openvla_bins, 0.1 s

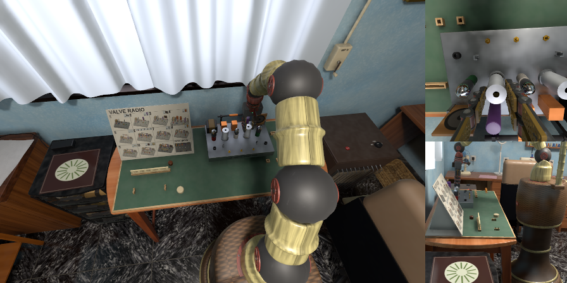R 202 -83 1051, 4 54 84, -99 12 -3, 36. Base. Camera 959, 0 -58 -82

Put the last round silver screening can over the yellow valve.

128 130 130 128 128 128 54 128 128 128
